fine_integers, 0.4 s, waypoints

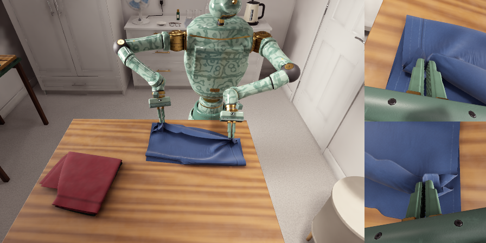R 481 -299 76, 59 15 -79, 24 -97 0, 4. L 570 55 66, 75 -2 -66, 0 -100 3, 6. Base. Camera 1425 -153 866, -77 -3 -64, -4 100 0
48077,-29887,7596,-28776,-3534,-9763,356,57035,5544,6587,28381,166,12883,594,0,0,0

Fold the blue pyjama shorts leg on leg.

47878,-29926,7442,-28791,-3539,-9736,466,57040,5629,6470,28394,181,12876,707,10,-7,0
